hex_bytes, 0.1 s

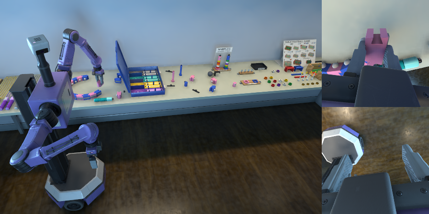R -329 984 747, 0 100 0, 13 0 -99, 94. L -532 1115 1716, 0 100 0, 94 0 -35, 34. Base. Camera 1234, 2 63 77, 100 -3 0

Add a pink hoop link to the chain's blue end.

8008008008008008000007DE816880800800800FFC800800800
